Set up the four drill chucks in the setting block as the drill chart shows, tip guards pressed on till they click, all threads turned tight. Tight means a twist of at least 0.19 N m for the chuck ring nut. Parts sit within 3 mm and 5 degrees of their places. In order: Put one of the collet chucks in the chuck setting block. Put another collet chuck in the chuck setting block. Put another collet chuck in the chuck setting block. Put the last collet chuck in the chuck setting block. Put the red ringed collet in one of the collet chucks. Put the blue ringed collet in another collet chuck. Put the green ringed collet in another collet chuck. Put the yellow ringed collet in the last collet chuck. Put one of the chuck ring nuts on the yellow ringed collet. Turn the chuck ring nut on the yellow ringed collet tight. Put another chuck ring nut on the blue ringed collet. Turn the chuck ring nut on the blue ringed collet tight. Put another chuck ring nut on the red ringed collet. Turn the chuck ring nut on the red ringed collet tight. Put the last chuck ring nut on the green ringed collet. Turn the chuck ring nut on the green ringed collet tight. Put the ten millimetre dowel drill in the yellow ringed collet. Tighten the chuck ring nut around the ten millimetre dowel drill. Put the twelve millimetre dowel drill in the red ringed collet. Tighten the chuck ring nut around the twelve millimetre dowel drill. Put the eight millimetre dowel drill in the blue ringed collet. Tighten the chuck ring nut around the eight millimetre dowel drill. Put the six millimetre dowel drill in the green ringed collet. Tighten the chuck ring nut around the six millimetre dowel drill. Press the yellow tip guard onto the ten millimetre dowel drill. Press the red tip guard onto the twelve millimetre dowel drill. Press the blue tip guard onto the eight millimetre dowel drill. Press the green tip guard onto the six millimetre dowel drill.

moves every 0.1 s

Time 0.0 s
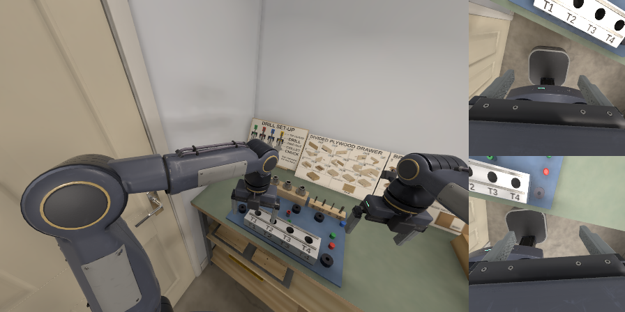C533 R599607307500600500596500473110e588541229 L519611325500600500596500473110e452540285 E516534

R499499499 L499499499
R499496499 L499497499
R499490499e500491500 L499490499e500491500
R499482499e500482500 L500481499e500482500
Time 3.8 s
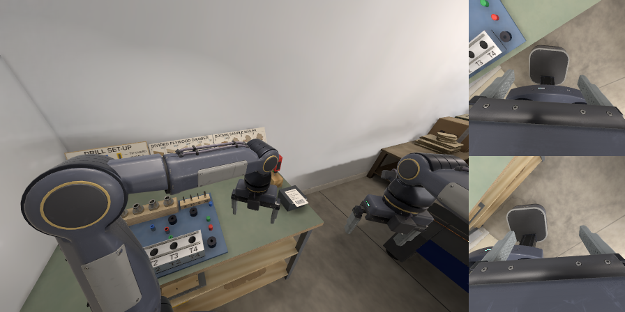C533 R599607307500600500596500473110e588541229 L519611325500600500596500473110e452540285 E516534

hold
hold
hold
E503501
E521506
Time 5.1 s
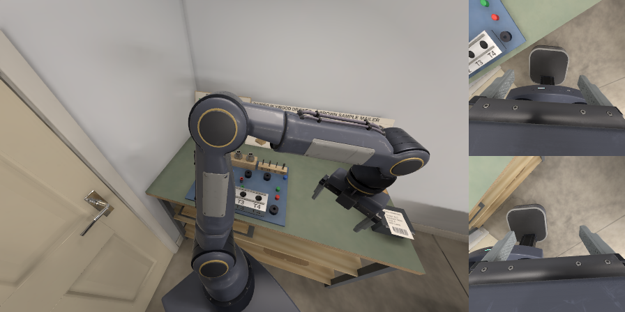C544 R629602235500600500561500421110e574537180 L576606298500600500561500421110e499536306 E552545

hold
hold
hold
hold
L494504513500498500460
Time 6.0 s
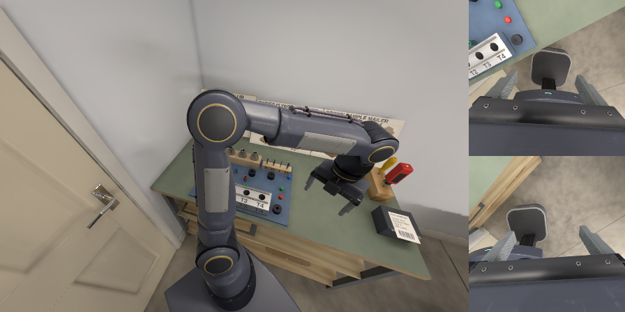C545 R630602233500600500559500420110e573537179 L572611311500600500566500425093e495536308 E554545

L480516549500492500460
L480515549501493500467
L481515549501493500500
L480515550500492500500
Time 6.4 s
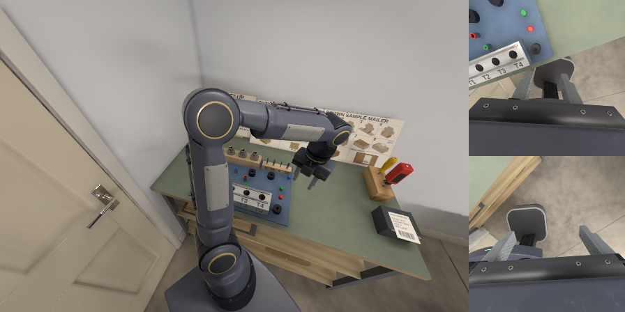C545 R630602233500600500559500420110e573537179 L564617332500600500573500432046e492537310 E554545

L480516551500492500500
L481516550501493500500
L480516549501493500500
L481515549501492500500
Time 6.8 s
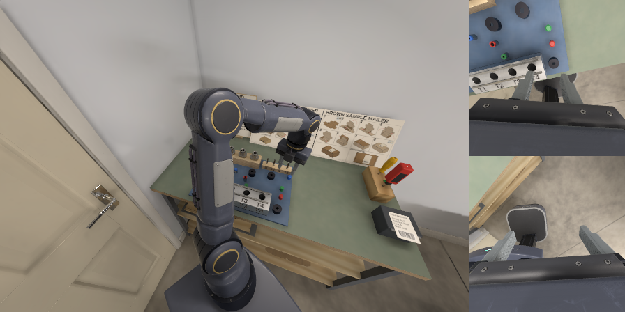C545 R630602233500600500559500420110e573537179 L556624353500600500580500440046e494538315 E554545

L480515549500492500500
L481515549500493500500
L481516550501493500500
L481516550501492500500
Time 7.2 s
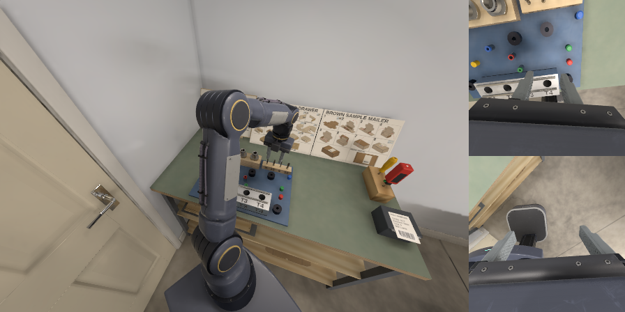C545 R630602233500600500559500420110e573537178 L548631374500600499586500449046e498542322 E554545

L480516550501492500500
L480515550501492499500
L481515549501493500500
L481516548500493500500
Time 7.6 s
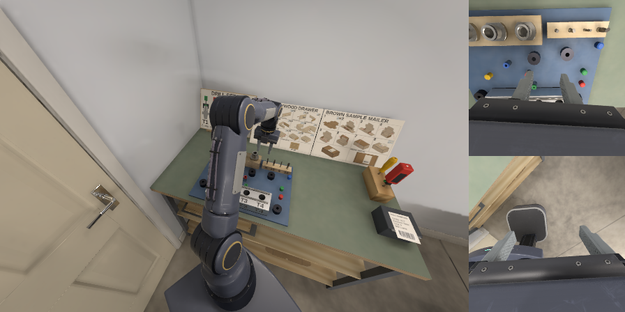C545 R630602233500600500559500420110e573536178 L541637393500600500591500459046e503550333 E554545

L482519546500493500500
L485527538501494500500
L490533526501496500500
L494530513
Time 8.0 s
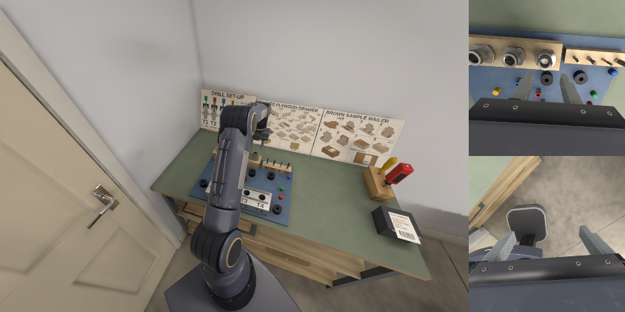C545 R630602233500600500559500420110e573536178 L534649412500600499595500467046e507563344 E554545

L497521504501499500500
L500511500
L500505498
hold
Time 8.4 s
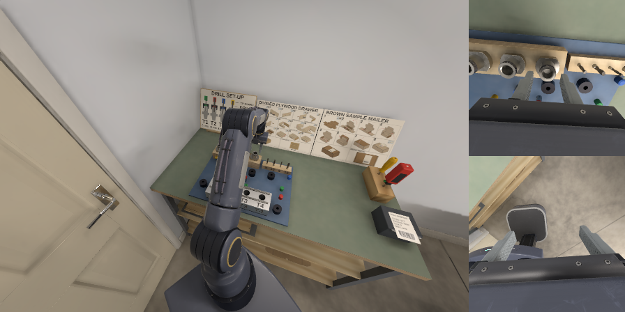C545 R629602233500600500559500420110e573536178 L534655413500600500595500468046e507565346 E554545

L499500499
hold
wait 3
L500498498
hold
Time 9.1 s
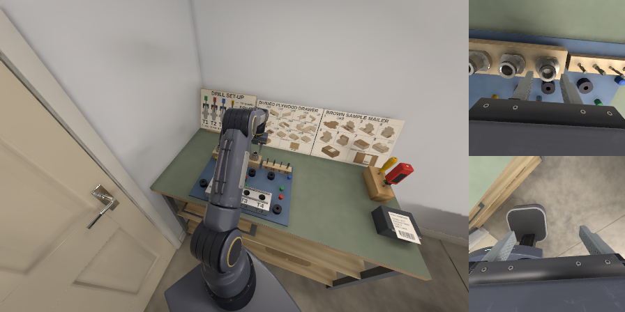C545 R629602233500600500559500420110e573536178 L534655413500600500595500468046e507565346 E554545

L500498498
hold
hold
L500505499
L500512499
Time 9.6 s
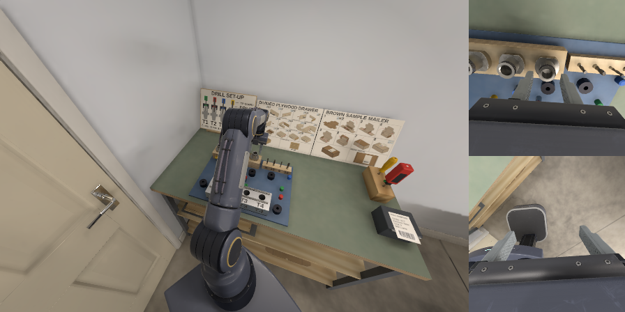C545 R630602233500600500559500420110e573537178 L534656413500600500595500468046e507565346 E554545

L500519499
L499519499500500499460
L499515499500500499460
L500509499500500500460
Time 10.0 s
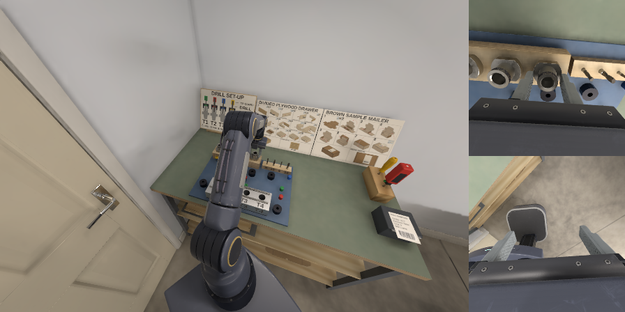C545 R630602233500600500559500420110e573536178 L534664413500600500595500468045e508568348 E554545

hold
L500500499500500500463
hold
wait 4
L499485499
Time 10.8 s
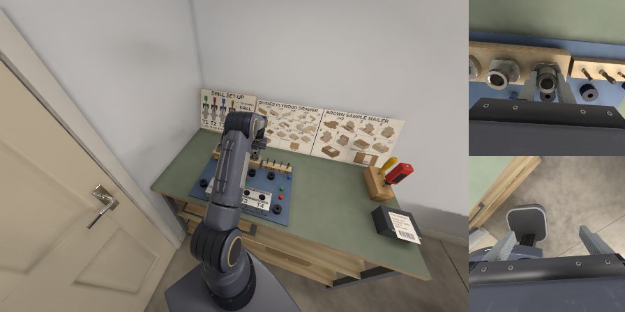C545 R630602233500600500559500420110e573536178 L534665413500600500595500468032e508569348 E554545

L499470498
L500454498
L499448493
L495453480
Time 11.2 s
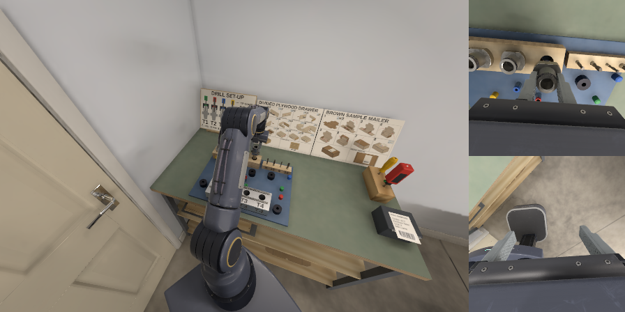C545 R629602233500600500559500420110e573536178 L534650412500600499595500468032e506562344 E554545

L490465465
L487481453
L487491449
L487497447500500500500
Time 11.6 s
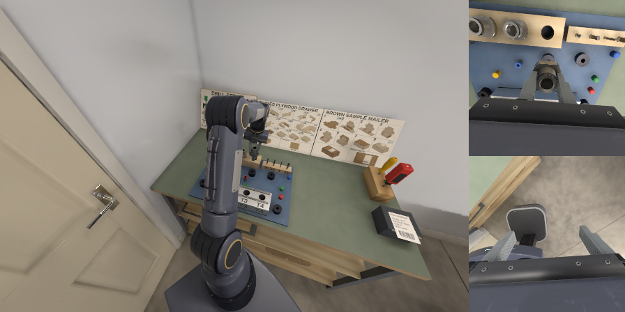C545 R629602233500600500559500420110e573536178 L529641395500600500595500468032e498548331 E554545

L487497446
L486496446
L485496446
L486497447
